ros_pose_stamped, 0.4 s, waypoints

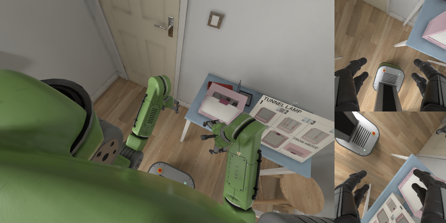R 340 -87 292, 18 14 -97, 81 55 23, 104, tips 18 -60 147, 18 60 147, -18 60 147, -18 -60 147. L 423 182 234, 19 -3 -98, 28 -96 8, 105, tips 18 60 147, 18 -60 147, -18 -60 147, -18 60 147. Base. Head 24 62. Camera 89 27 885, 43 19 -88, 41 -91 0
right_pose: {position: {x: 0.3399, y: -0.0870, z: 0.2920}, orientation: {x: 0.465, y: 0.878, z: 0.103, w: 0.049}}
right_gripper: {position: 0.1040}
right_thumb: {thumb_x: 0.0184, thumb_y: -0.0603, thumb_z: 0.1468}
right_index: {index_x: 0.0184, index_y: 0.0597, index_z: 0.1470}
right_middle: {middle_x: -0.0184, middle_y: 0.0597, middle_z: 0.1470}
right_ring: {ring_x: -0.0184, ring_y: -0.0597, ring_z: 0.1470}
left_pose: {position: {x: 0.4230, y: 0.1816, z: 0.2345}, orientation: {x: 0.984, y: 0.145, z: 0.094, w: 0.029}}
left_gripper: {position: 0.1047}
left_thumb: {thumb_x: 0.0184, thumb_y: 0.0603, thumb_z: 0.1469}
left_index: {index_x: 0.0184, index_y: -0.0604, index_z: 0.1469}
left_middle: {middle_x: -0.0184, middle_y: -0.0604, middle_z: 0.1469}
left_ring: {ring_x: -0.0184, ring_y: 0.0603, ring_z: 0.1469}
base: {forward: 0.0000, left: 0.0000, turn_left: 0.000}
head: {pan: 0.424, tilt: 1.081}

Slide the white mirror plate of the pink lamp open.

right_pose: {position: {x: 0.3694, y: -0.1089, z: 0.3019}, orientation: {x: 0.157, y: 0.973, z: 0.081, w: 0.147}}
right_gripper: {position: 0.0784}
right_thumb: {thumb_x: 0.0184, thumb_y: -0.0501, thumb_z: 0.1467}
right_index: {index_x: 0.0184, index_y: 0.0419, index_z: 0.1468}
right_middle: {middle_x: -0.0184, middle_y: 0.0420, middle_z: 0.1468}
right_ring: {ring_x: -0.0184, ring_y: -0.0420, ring_z: 0.1468}
left_pose: {position: {x: 0.4784, y: 0.0911, z: 0.2716}, orientation: {x: 0.932, y: 0.328, z: 0.128, w: 0.087}}
left_gripper: {position: 0.0801}
left_thumb: {thumb_x: 0.0184, thumb_y: 0.0509, thumb_z: 0.1469}
left_index: {index_x: 0.0184, index_y: -0.0423, index_z: 0.1469}
left_middle: {middle_x: -0.0184, middle_y: -0.0423, middle_z: 0.1469}
left_ring: {ring_x: -0.0184, ring_y: 0.0423, ring_z: 0.1469}
